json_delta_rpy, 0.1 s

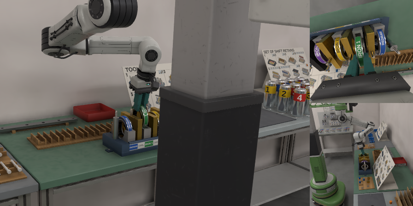R 558 -260 157, 24 0 -97, 0 100 0, 18. Base. Camera -713 606 584, 78 -57 -26, -58 -81 5

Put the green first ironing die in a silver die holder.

{"arm": {"position": {"x": -0.6, "y": 0.5, "z": -6.8}, "grip": 0.00}}
